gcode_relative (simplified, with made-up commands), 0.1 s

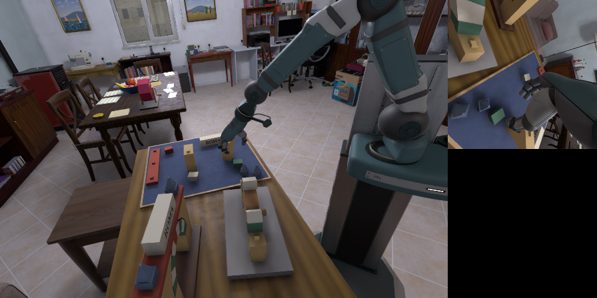R 168 -497 144, -39 -12 -91, 72 -66 -23, 56, tips 15 11 124, 21 82 125, 4 82 125. Base. Camera 798 -143 589, -71 -46 -53, -49 87 -9

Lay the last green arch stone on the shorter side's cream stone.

G91 G1 X-7.1 Y-2.8 Z-4.8 A-1.2 B-1.7 C-3.0 S56.7
